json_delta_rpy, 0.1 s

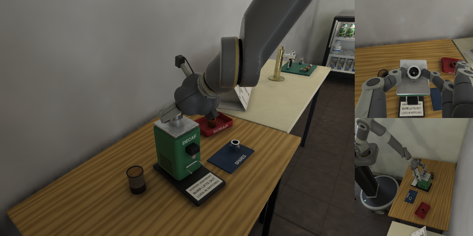R 660 -220 223, 63 -36 -68, -48 -87 2, 35, tips 0 -30 175, 30 108 170, 0 28 177, -30 94 176. Camera 420 292 544, 36 -78 -51, -92 -39 -6

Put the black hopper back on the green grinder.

{"arm": {"position": {"x": 0.0, "y": 0.0, "z": 3.0}, "grip": 0.38, "thumb": {"thumb_x": 0.0, "thumb_y": -1.1, "thumb_z": 0.0}, "index": {"index_x": 0.0, "index_y": 1.0, "index_z": -1.0}, "middle": {"middle_x": 0.0, "middle_y": 1.2, "middle_z": 0.0}, "ring": {"ring_x": 0.0, "ring_y": 3.0, "ring_z": -2.0}}}
